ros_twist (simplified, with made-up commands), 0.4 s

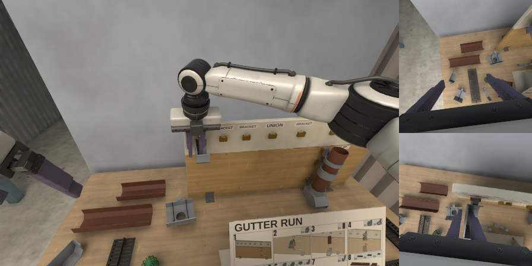R 568 -41 317, 21 0 -98, -1 -100 0, 21. L 389 280 391, 34 0 -94, 0 -100 0, 128. Base. Camera 160 -9 658, 83 -9 -54, -11 -99 0

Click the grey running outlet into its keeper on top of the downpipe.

right_twist: {linear: {x: 0.000, y: 0.000, z: 0.000}, angular: {x: 0.00, y: 0.00, z: 0.00}}
right_gripper: {position: 0.021}
left_twist: {linear: {x: 0.000, y: 0.000, z: 0.000}, angular: {x: 0.00, y: 0.00, z: 0.00}}
left_gripper: {position: 0.128}
cmd_vel: {linear: {x: 0.000, y: 0.000}, angular: {z: 0.000}}
